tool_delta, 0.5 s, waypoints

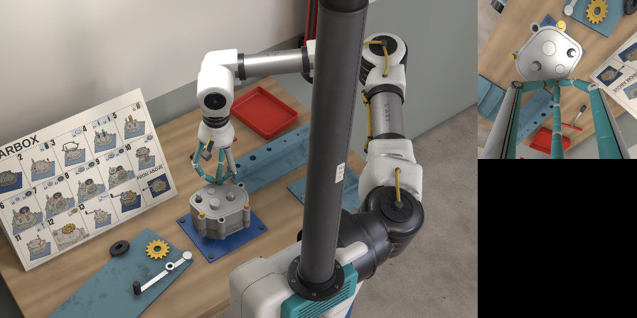R -43 1222 1053, 0 100 0, -72 0 70, 5, tips 0 -10 199, 6 6 200, -8 4 200. Base. Camera 1342, 1 74 68, 100 -1 0

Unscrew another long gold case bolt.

R500500500501500542505t500497500i503501500m499501500 B500500500
